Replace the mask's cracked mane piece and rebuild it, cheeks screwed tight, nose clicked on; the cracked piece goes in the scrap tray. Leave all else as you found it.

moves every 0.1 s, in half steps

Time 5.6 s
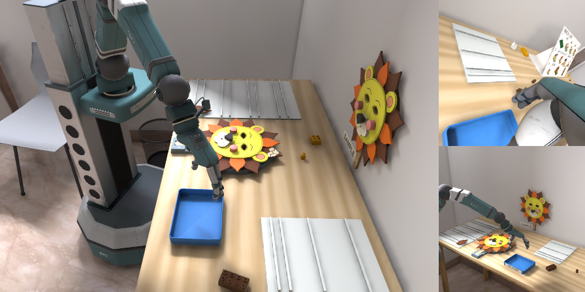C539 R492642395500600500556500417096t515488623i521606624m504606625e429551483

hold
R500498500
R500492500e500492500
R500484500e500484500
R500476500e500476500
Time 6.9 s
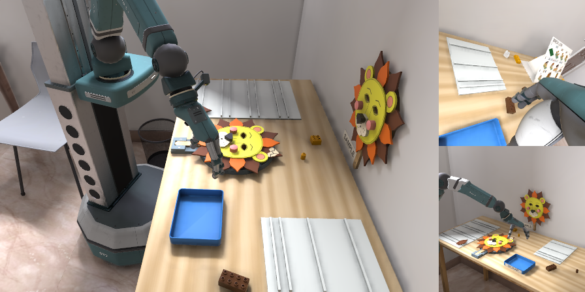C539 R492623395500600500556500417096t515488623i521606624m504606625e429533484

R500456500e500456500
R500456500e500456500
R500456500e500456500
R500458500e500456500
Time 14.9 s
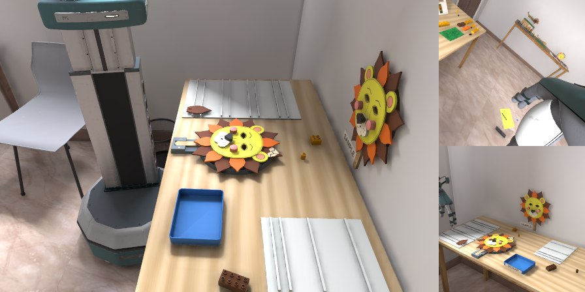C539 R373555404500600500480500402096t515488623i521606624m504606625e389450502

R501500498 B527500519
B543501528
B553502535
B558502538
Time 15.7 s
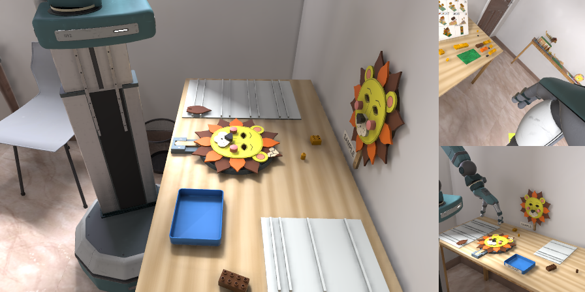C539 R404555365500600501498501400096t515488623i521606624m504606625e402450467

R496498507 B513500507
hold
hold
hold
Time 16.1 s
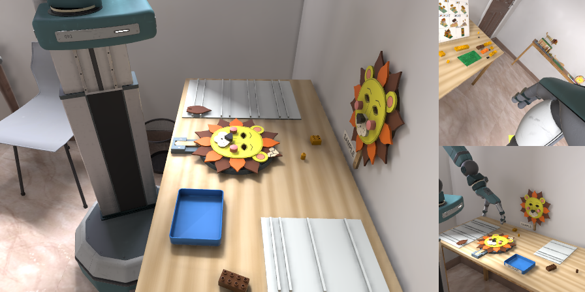C539 R405554364500600500498500400096t515488623i521606624m504606625e403450464

hold
hold
hold
hold
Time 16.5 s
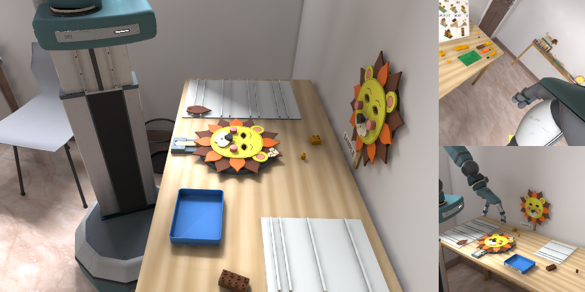C539 R405555364500600500498500400096t515488623i521606624m504606625e403450464

hold
hold
Rm500499500
Ri498500500m500485500
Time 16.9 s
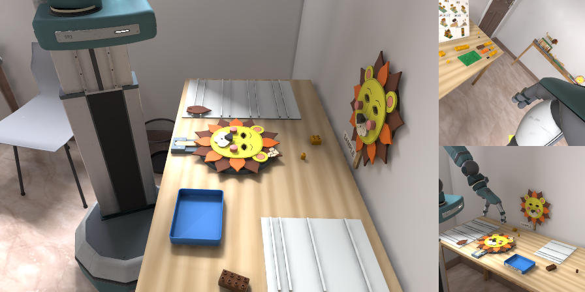C539 R405555364500600500498500400096t515488623i521606624m504605625e403450464

Ri496500500m500453485
Ri495500500m501445465
Rm502458453
Ri498500500m502482464
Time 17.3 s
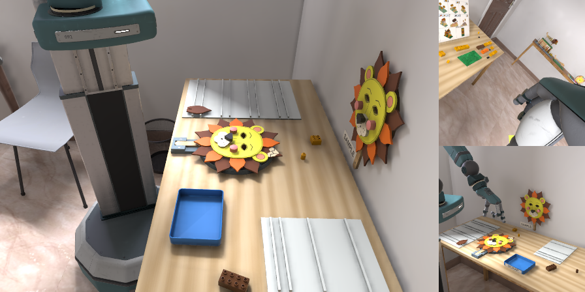C539 R405555364500600500498500400072t515488623i516604624m505546585e403450464

hold
Rm501498494
Rm500499498
R512508500500498500500t500511501i499489501
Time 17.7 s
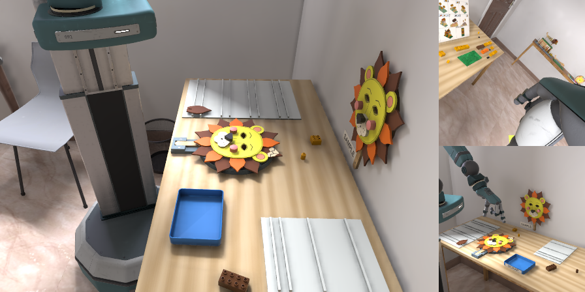C539 R405555364500600500499500400071t515488623i516605624m506543575e403450464

R533520503499494497500
R557534505500492496500t500514501i500486501
R576542509501490494500t500512500i500487500
R587550513501486494500t500513500i500487500
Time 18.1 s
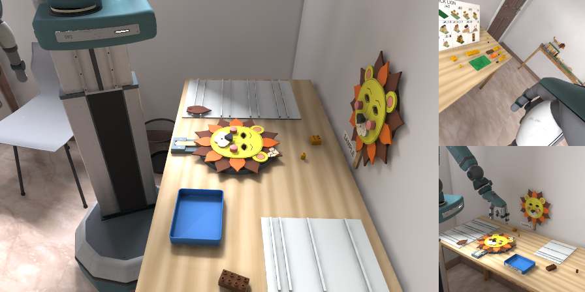C539 R415561365502600501504501400048t515503625i515589625m506543574e404450460

R593554519501486494500t500513500i500488500
R597556523502486492500t500512500i500490500
R597556528502486492500t500509500i500495500
R597556532502484492500t500502500i500496500
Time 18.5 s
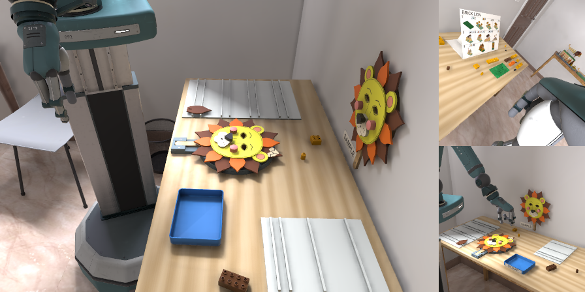C539 R436574370507600503516502401026t515518624i515576625m506543574e409452451

R595556536502484492500t500502500
R595556540502486492500t500503499i500494499
R592558545502486492500t501518496i502481496m500500497
R589556551504486493500t501507499i501493499m500500499
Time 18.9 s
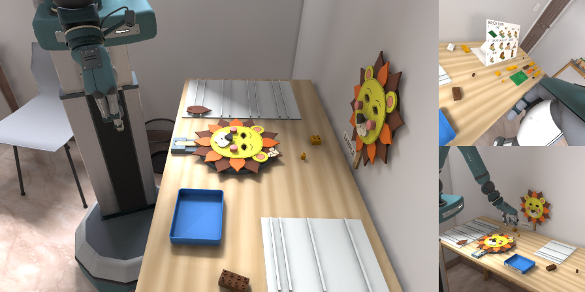C539 R454586379511599506526503404011t516527623i516564623m506543573e417456443

R587556554504484493500t500497501i500506501m500500501
R585556557504484493500
R581558560504486493500t499493501i499508501
R577556562506486494500
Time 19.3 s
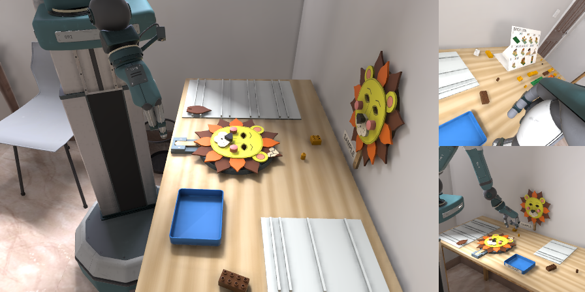C539 R471597390515598510537504407023t515521624i516574625m506543574e429462437

R575556566506484494500
R572556571506484494500
R569556574506486494500
R565556576506486494500
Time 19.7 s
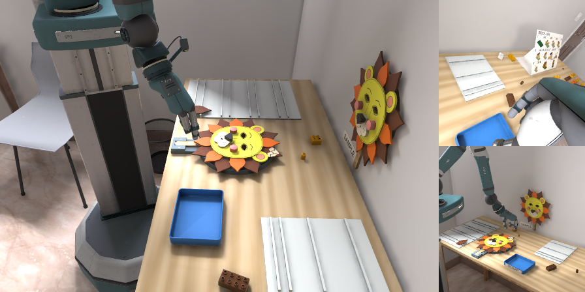C539 R485609405517597516547507412023t515520624i515574625m506543574e442470434

R561556579506484494500
R556558583506484494500
R551556584506486494500
R549556588507486495500
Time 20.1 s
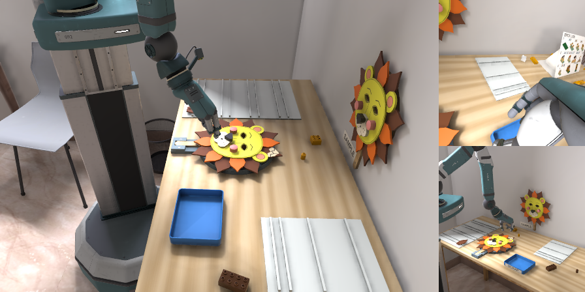C539 R494620419518596521555508417024t515520624i515574625m506543574e457480436

R544556588506484497500
R541558590506484497500
R536556590506484497500
R531556591506486497500
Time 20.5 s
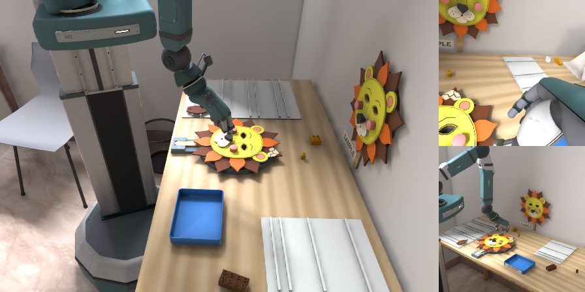C539 R503633439516595528565511425024t515520624i515574625m506543574e470491444

R527556594508486498500
R521554593508486498500
R517548583505486499500
R511540569505488499500
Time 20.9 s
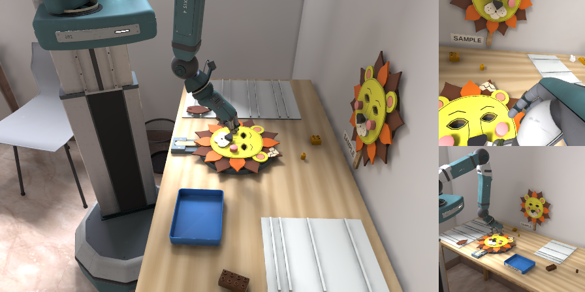C539 R507644457514593534573513432024t515520624i515574625m506543574e480503454

R506530554504492498500
R504520537503496499500
hold
R500502504500500500500
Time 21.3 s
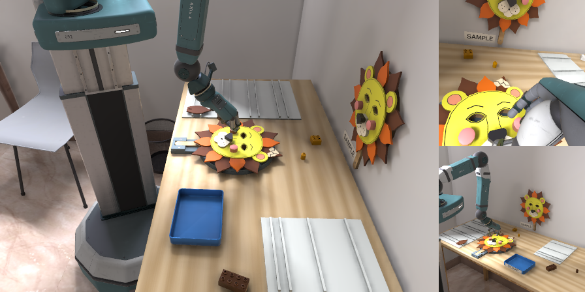C539 R508647463514592536575514435024t515520624i515574625m506543574e483508459

R499500502
R499500502500500500500
R500510500
R501526498499498502500
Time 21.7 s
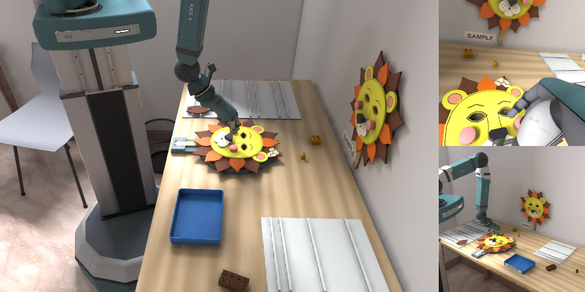C539 R508649463513592536575514435024t515520624i515574625m506543574e483509460

R502542497
R502548497497498501500
R499546497
R499534497
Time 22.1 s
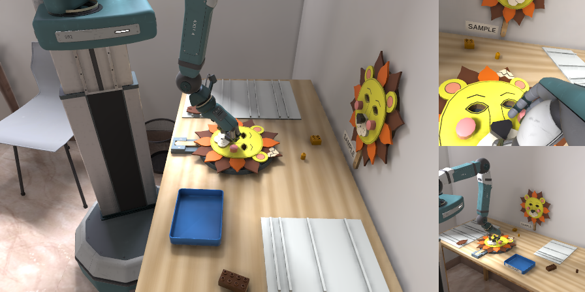C539 R508658463512593535575514436024t515520624i515574625m506543574e486518459

R498522499500500500500
hold
hold
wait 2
R501500498
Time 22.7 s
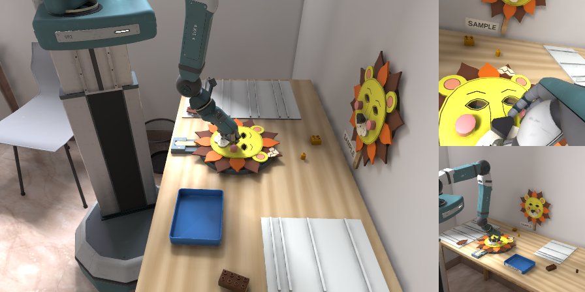C539 R508660463512593535575514436024t515520624i515574625m506543574e486520459

R502500497
hold
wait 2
Rt500505500i500496500
hold
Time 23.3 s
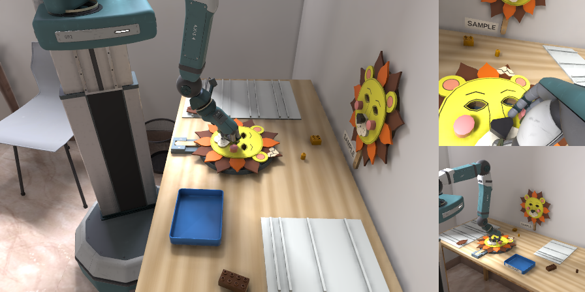C539 R508660463512593535575514436023t515521624i515573625m506543574e486520458

Rt500505500i500496500
Rt500504500i500496500
Rt500504500i500496500
Rt500504500i500496500
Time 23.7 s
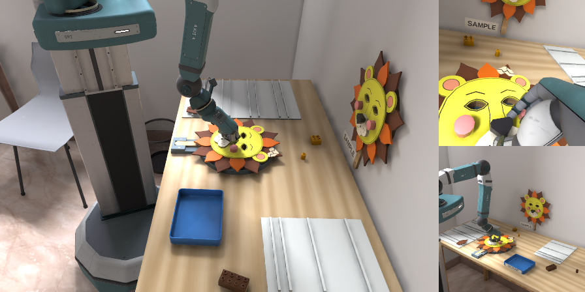C539 R508660463512593535575514436016t515525625i516568625m506543574e486520459

Rt500499500i500496500
Rt501510498i501491498m500500499
Rt503531489i504471489m500500497
Rt506549474i508457474
Rt505544478i508460478m500500497
Rt504539483i507465483m500500497
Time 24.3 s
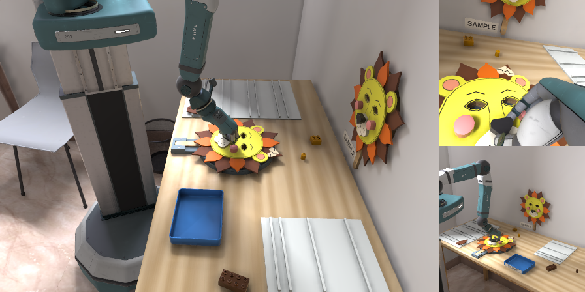C539 R508660462512593535575514436012t516527624i515565625m506543571e486520458

Rt502532488i505471488m500500497
Rt502527490i504476491m500500497
Rt502533487i505471488m500500497
Rt503538483i506466483m500500497
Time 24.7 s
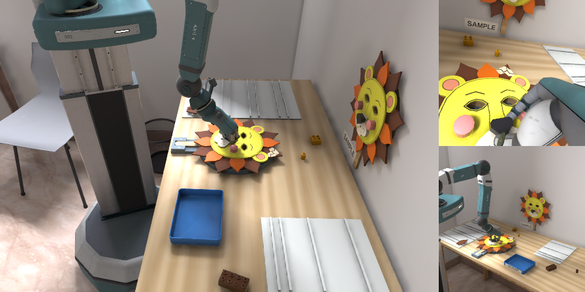C539 R508660462512593535575514436012t516527624i516565625m506543567e486520458

R500500500499500497500t502531488i505472488m500500497
R497502501499500493500t502533487i505470487m500500497
R497504501499500490500t503538483i507466483
R497506501499500490500t504543479i508461479m500501498
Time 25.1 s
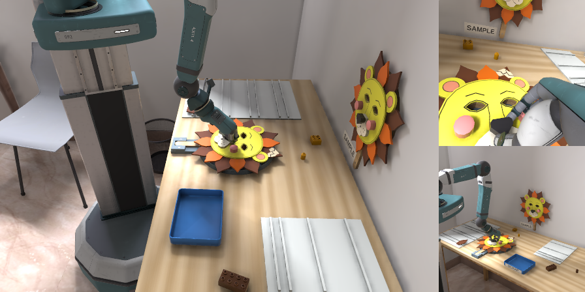C539 R508660462517592534576510435012t516527624i515565625m506543564e486522458

R497506501497500489500t505547475i509457475
R497506501498500487500t506550471i510453470m500501499
R497506501498500487500t506551468i511452467
R498506499498500487500t506550469
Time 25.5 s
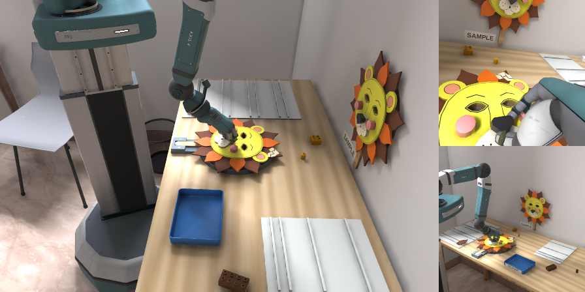C539 R508660463523591533576504435010t517530623i515567625m506545563e487525459

R499504497498500487500t505548471i511449466
R499504497498500487500t505546472i512447465
R499504497497500489500
R502504497
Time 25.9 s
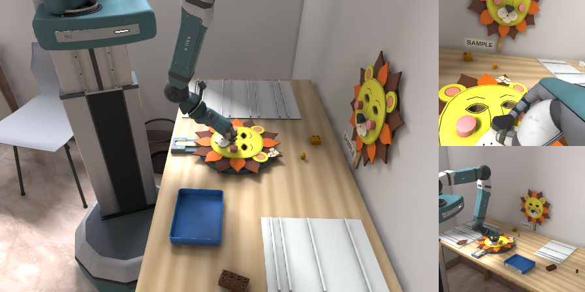C539 R507659463531590532576497435009t517532623i515569625m506545563e487528459

hold
hold
R502494497t504543475i511449469
R502482497500500500500t502537481i509454476m500501499
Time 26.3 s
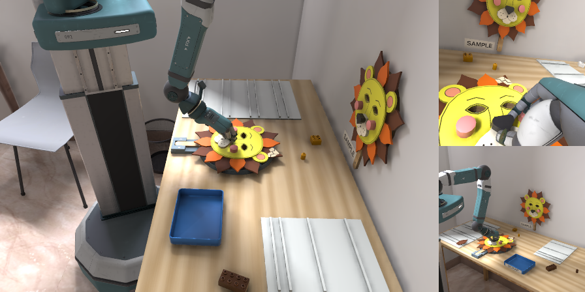C539 R507659463530590532576497435010t516532623i515569625m506545563e487528458

R504468498500500504500t501531486i508459481
R504462498501500507500t501525490i506465486
R501474498t501518494i504472491m500500499
Rt501514497i503481495m500501498
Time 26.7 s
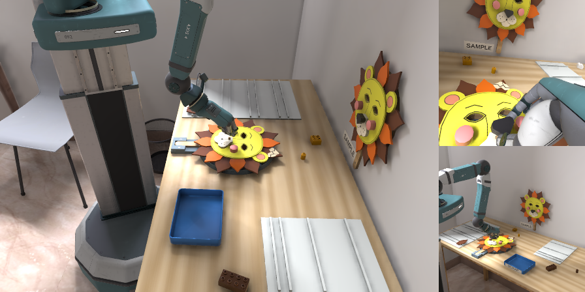C539 R508653462528591532576500435012t513529624i515566625m506546562e486520458

Rt501507499i502489498
Ri502491498m500500499
R500500496t502509498i501492498m500499501
R508500477501506503500m500499502
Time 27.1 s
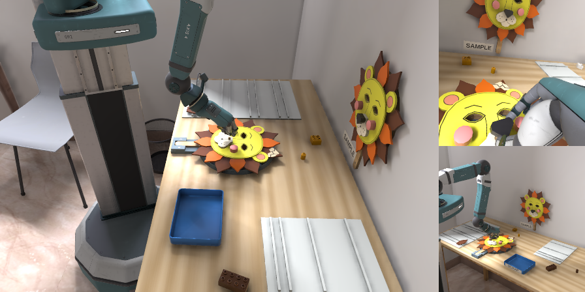C539 R508653462527591532576500435014t513526624i515566625m506546561e486520458

R517500454501512505500t502509498i501492498
R524500431501516505500
R523500414501520505500
R521500403502522508500t502508498i501492498m500500501
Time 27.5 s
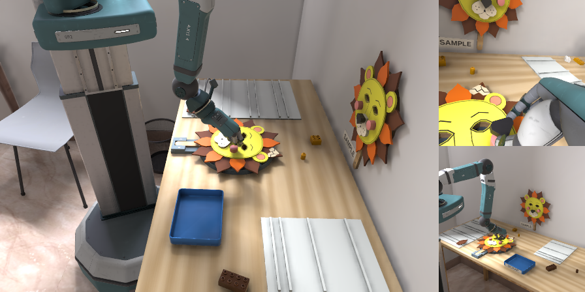C539 R513653447527591530567504426014t514526624i516566625m506545562e483518450

R517500397502522508500t502509498
R513500392502522508500t502511498i501490498
R508500389503522506500t501512497i501489497
R502500391503522506500t502513497i502487496
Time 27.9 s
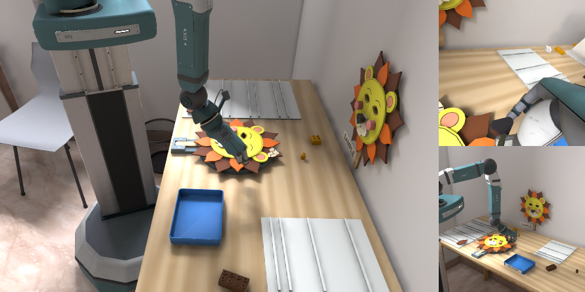C539 R516653426527592528554509416014t514527624i515566626m506545563e478516438

R498506395501520505500t502514496i502485495
R494530414501516505500t502516496i503484495
R492554433502512504500i502484495
R494562462
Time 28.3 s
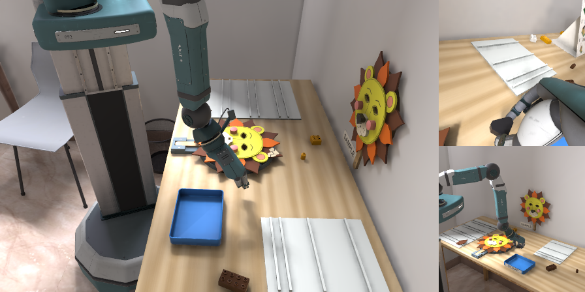C539 R515661410527593527544513411013t515527624i516566625m506545563e474521428

R495558485500502500500
R496544495
R497532498t502511497i502489497
R498516499t501507498i501493498
